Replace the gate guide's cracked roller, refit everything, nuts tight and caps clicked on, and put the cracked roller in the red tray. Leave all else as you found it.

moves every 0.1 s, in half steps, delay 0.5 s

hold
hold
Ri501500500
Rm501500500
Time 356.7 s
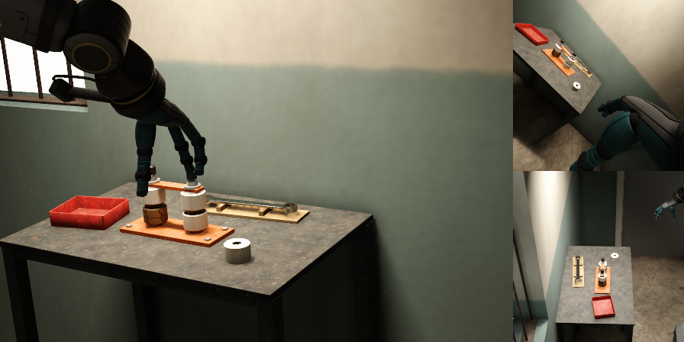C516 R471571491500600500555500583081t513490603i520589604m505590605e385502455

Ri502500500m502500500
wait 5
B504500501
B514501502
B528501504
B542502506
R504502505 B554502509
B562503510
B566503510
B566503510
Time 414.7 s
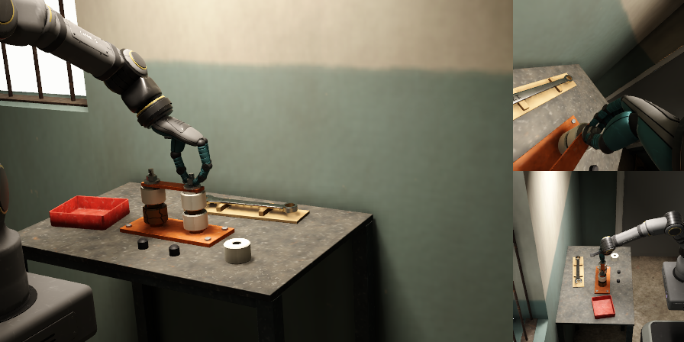C516 R467602593500600500596500473010t514528604i519550604m505551605e403520538

R506500498502426499500t498512496
R507500500500428500500
R507500500501426502500
R507500500501424502500
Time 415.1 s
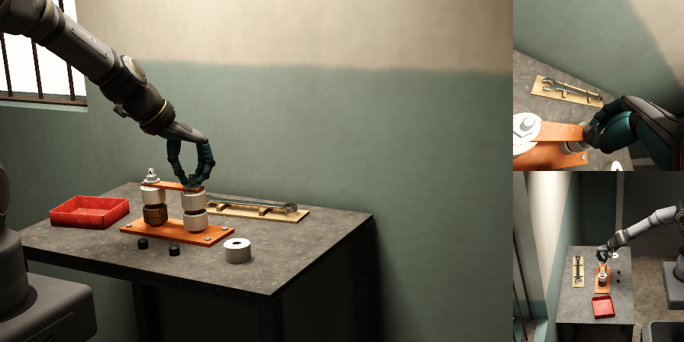C516 R466602593499600499588501547010t515528604i519551604m505551605e407513524

R507500500502416503500
R507500502502398503500t497511496
R507500502502380503500
R507498502502366503500
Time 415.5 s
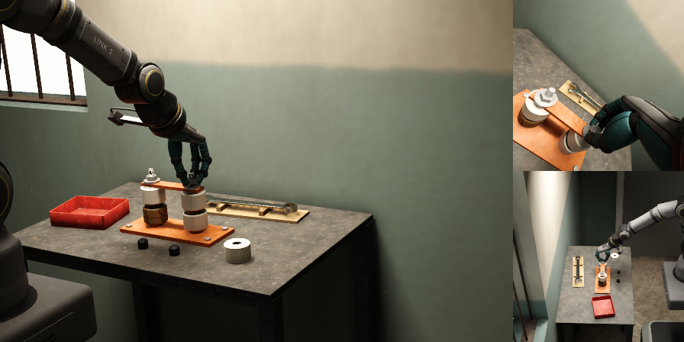C516 R466602592501600499559501581010t515529604i519551605m505552605e413512518

R507498502502360503500
R504500502501358502500
R504500502500360503500
R504500502500360503500
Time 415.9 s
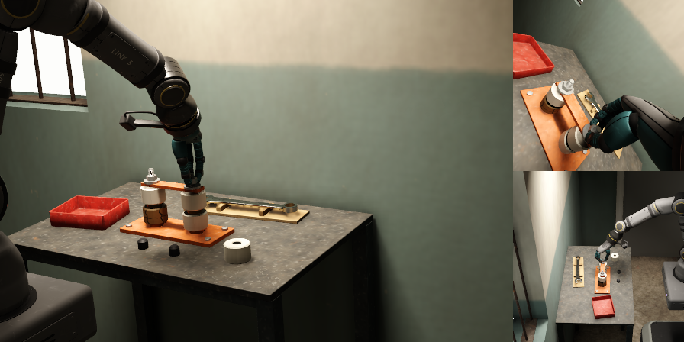C516 R466602592501600498515501599010t514529604i519551605m505552605e422514515

R504500502500360503500t496513496
R504500502498360501500
R502500503498360501500
R501500502498360501500
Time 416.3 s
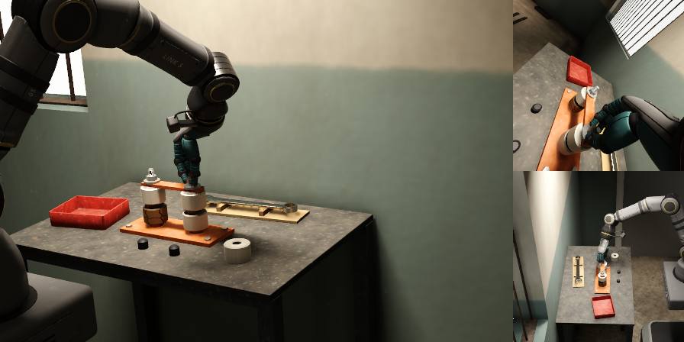C516 R467602592501600500434501575010t514528604i519551604m505551605e441526521

R500500503498372501500
R498500501498412501500
hold
hold
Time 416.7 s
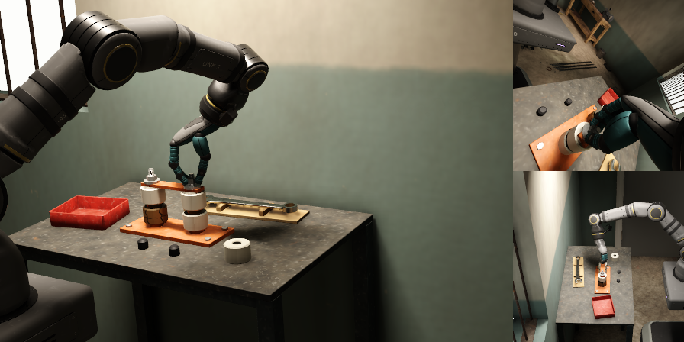C516 R467602592501600501401500515010t513528604i519551605m505552605e448537530

hold
Rt499512496m500493497
Rt499511496i500497499
Rt499505499i500499500m500497499
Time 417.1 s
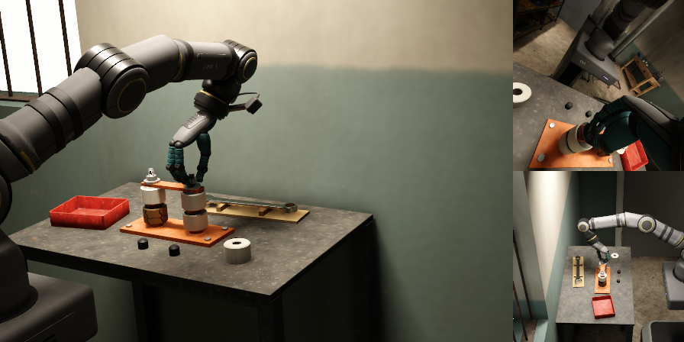C516 R467602593500600501418501443010t512528604i519551605m505552605e445549544

Rt499500500i500501500m500501500
Rt500499500
Rt500499500i500502500m500502500
R500500500t500498500i500503500m500503500
Rt499497499i500504500m500504500
Rt499494499i500505500m500504500
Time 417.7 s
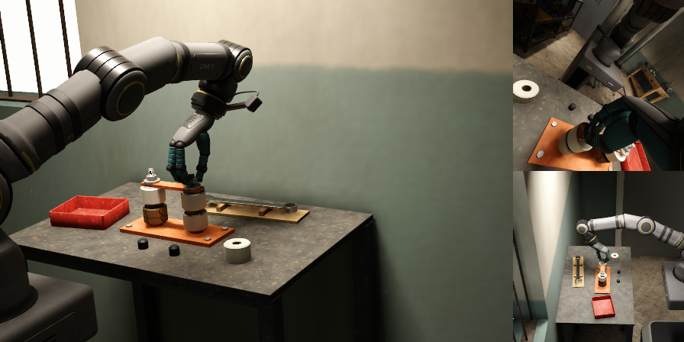C516 R467602593500600500420500441013t512527605i520551605m505553605e445550545

Rt500495500
hold
Ri500501501
hold
R500498500
